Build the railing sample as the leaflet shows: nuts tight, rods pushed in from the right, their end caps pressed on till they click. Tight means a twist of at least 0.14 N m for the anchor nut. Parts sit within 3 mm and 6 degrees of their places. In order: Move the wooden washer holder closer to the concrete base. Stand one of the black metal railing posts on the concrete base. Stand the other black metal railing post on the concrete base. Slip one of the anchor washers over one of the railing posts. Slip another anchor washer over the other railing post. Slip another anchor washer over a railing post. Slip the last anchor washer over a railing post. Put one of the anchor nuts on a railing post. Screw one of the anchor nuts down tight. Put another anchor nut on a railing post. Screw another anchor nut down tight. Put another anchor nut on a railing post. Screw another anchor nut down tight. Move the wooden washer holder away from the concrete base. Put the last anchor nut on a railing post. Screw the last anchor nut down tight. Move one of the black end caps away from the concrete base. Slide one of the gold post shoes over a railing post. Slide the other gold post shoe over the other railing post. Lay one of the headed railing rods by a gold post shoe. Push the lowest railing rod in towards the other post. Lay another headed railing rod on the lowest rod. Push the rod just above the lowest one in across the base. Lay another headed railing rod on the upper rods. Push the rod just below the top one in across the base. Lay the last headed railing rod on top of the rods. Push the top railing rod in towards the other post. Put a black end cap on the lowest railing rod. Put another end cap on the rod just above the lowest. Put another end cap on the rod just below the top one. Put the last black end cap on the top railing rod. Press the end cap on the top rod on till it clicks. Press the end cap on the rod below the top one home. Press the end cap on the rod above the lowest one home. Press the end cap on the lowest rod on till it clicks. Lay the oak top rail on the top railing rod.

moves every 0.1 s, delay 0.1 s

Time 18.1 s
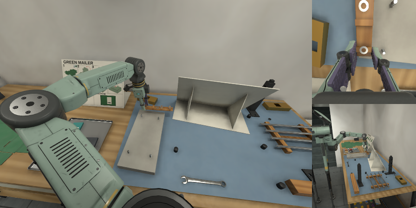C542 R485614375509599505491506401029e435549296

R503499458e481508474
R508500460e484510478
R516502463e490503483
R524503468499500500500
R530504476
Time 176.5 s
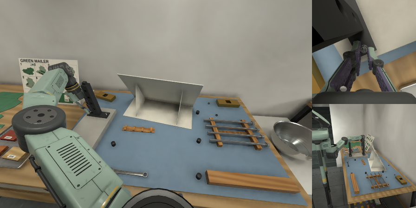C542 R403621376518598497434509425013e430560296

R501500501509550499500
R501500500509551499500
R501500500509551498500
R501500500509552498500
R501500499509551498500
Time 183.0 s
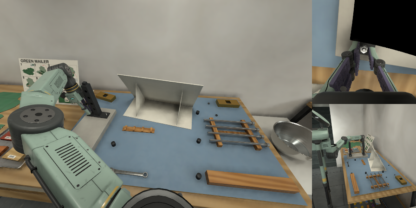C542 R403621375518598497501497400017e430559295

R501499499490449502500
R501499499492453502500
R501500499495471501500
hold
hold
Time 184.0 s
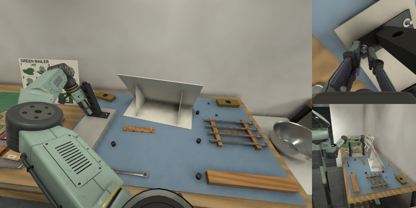C542 R403621374518598497576484437013e431556294

R499500501504522499500
R499500501507541499496
R499500502509549499509
R499500502510550498500
R499500502510551498500
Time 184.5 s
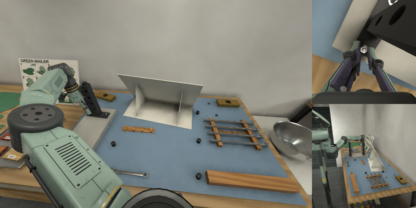C542 R403621375518598497525492403013e430558294

R500500502509550498500e502503502
R500501502509551498500
R501500502510551499500
R501500501510551499500
R501500501509550498500
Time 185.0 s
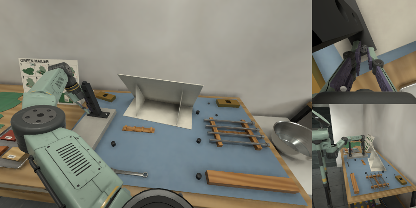C542 R403621376517598497435509425013e430560295

R501500501509551498500
R501500500510551498500
R501500500510551498500
R501500500509552498500
R501500499509551499500
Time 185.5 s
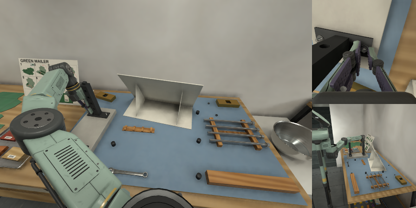C542 R404621376518598497403518513013e429562295

R501500499509547499500
R500501499506530499500
R499501500501508500510
R499501500496482501504
R498501501493463501500
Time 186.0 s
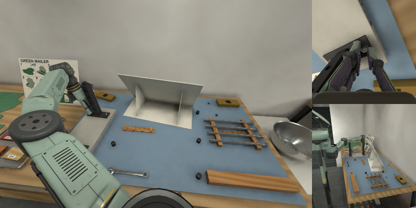C542 R405621376518598497421516559015e429564294

R499500501492456501500
R499500501492455502500
R499500500492455502500
R499500500493458501500
R499500500496474501500
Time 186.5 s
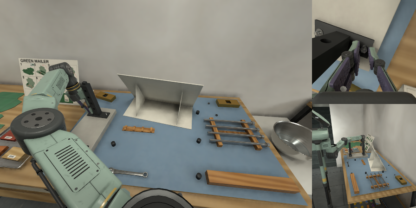C542 R404621376518598497403517480017e430562295

hold
R500500500499499500500
R500500500500500500495
hold
hold
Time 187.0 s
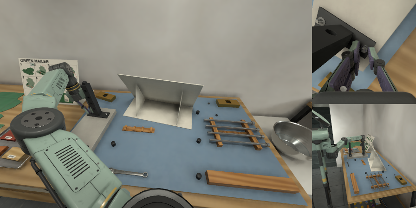C542 R404621376518598497408516465017e430562295

hold
R499500500500503499500
R500500500503519499500
R501500500507536499500
R501500500508544499500e500498499
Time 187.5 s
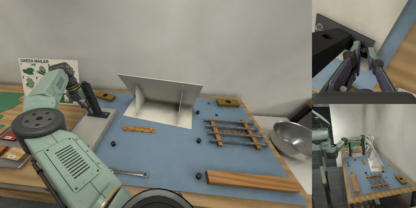C542 R404621376518598497403517484013e430562295

R501500500508545499500
R501500499508545499500
R501500499508543498500
R500500500505526499500
hold
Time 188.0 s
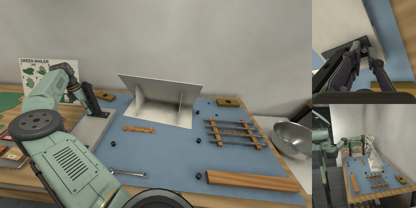C542 R405621376518598497423516561014e429563294

R499500500500501500500
hold
hold
R499500500496478501504
R498500501492457502500
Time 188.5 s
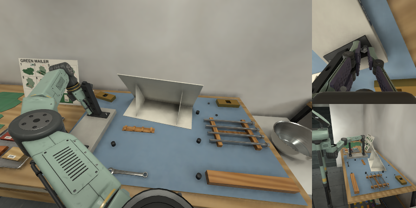C542 R405621376518598497422516561014e429563294

R498500501491449502500
R499500501491449502500
R498500500491449501500
R498501500491449501500
R498501499490449502500
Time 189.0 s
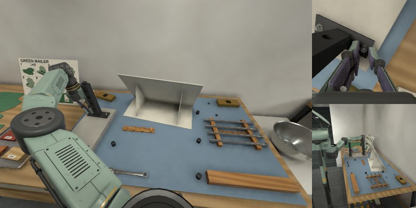C542 R404621376518598497406516469018e430562295

R499500498490449502500
R499500498491449501500
R499500498491449501500
R499500498491449502500
R500500498490448502500
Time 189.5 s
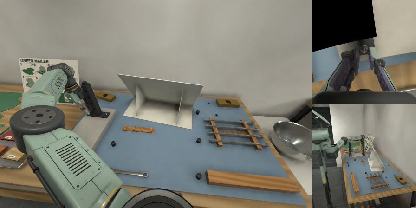C542 R403621375518598497473502404018e430560295

R500500498491449501500
R501500499491449501500
R501499498491449502500
R501499499491452502500e503491501
R501500499494470500500
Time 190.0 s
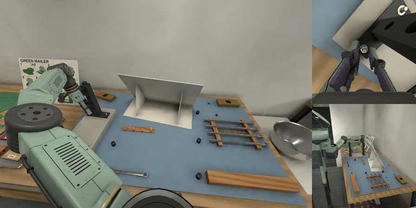C542 R403621374517598497564487424018e430557294

R501500500498490500500
hold
hold
R500500500500500500500
R500500500500498500500
R500500499498491500500
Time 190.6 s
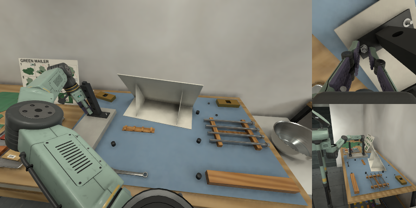C542 R403621374518598497576484437018e431555294

R499500498497486500500
R500500499498490500500
hold
R500500500
R500500500500500500482
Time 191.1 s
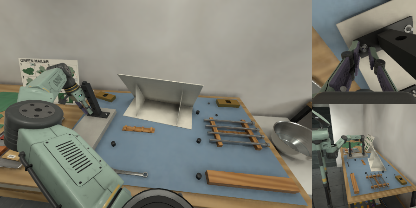C542 R403621373518598497584483449018e431555294

hold
hold
hold
hold
hold
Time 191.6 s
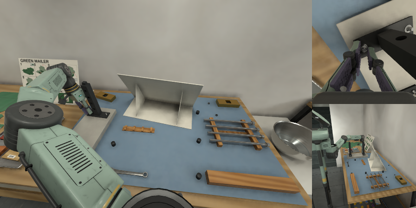C542 R403621373518598497584483449013e431555294

hold
hold
R500500500501503500500
R499500501503514500500
R499500501505526499500
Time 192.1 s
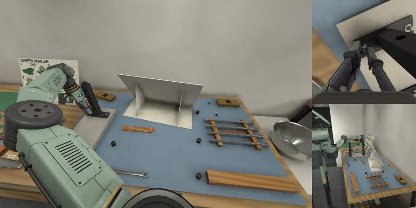C542 R403621374518598497582483445012e431555294

R498500501506532499500
R499500501506532499500
R499500501506532499500
R499500502506533499500
R499500502506534499500
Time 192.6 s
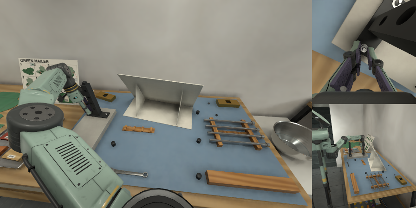C542 R403621374518598497538490408012e430557294

R499500502506534499500
R500500502506533499500
R501500502506531499500
R500500501504520499500
hold
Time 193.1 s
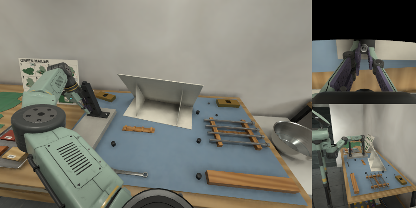C542 R403621375518598497480500402014e431559295

hold
hold
R500501500500500500510
R500501500500500500505
R500500500
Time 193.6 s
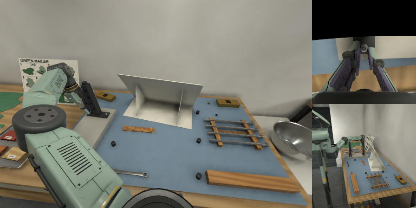C542 R403621375518598497478501402017e431560296

hold
hold
hold
R500500499498486501500
R500500498495472501500
R500500498494467501500
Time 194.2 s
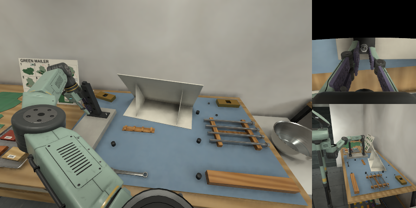C542 R403621375518598497481500402019e430559295

R500500499494467501500
R500500498495473501500
R500500498496481500500
R500500500498489500500
R501500501
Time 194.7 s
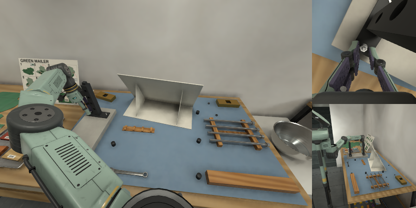C542 R403621374518598497538490408019e430558294

hold
hold
R500500500500501500481
hold
R500500500500500500500
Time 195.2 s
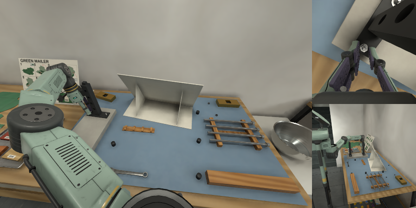C542 R403621374518598497541490409016e430558294

hold
hold
hold
hold
hold
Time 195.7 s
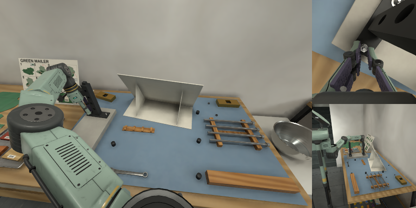C542 R403621374518598497541490410012e430558294

R500500500501502500500
R500500501503513500500
R499500501505526499500
R499500502505533499500
R500500502505533499500
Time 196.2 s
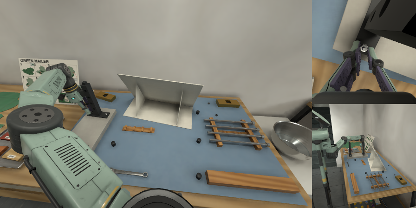C542 R402621374518598497518494402013e430558294

R501500502506533499500
R500500501506530499500
R500500501504519500500
hold
hold
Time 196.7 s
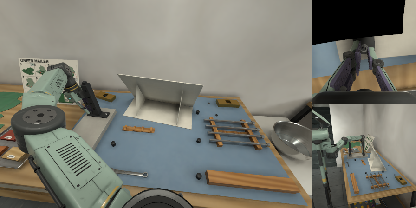C542 R403621375518598497471502404013e430560295

R500500500500500500510
R500500500500500500505
hold
hold
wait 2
R500500499498486500500
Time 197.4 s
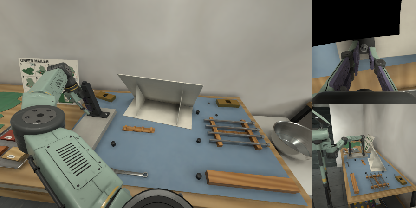C542 R403621375518598497471502404019e430560295

R500500498495473500500
R499500498494469501500
R500500499494470501500e503493500
R500500499495474501500
R500499499497480501500
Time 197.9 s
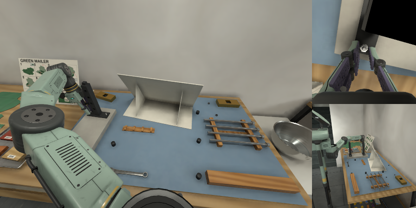C542 R403621375518598497508496400018e431558295

R500500499498489500500
hold
hold
hold
R500500500500500500481
